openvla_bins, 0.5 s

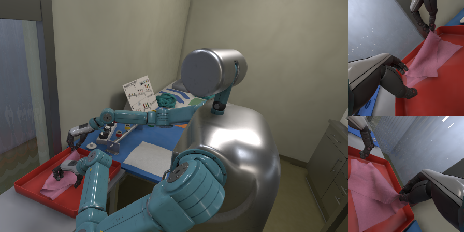R -482 151 972, -41 87 30, -84 -22 -50, 0, tips 14 39 125, 22 50 125, 4 49 127. L -429 263 820, -39 81 44, 89 46 -6, 57, tips 15 -11 124, 21 -83 125, 4 -83 125. Base. Camera 724, 17 -89 -41

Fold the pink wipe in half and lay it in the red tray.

128 128 128 128 128 128 0 128 128 128 128 128 128 128 128 128 120 122 155 124 136 125 153 128 128 128 128 128 128 128 128 128 128 128 128
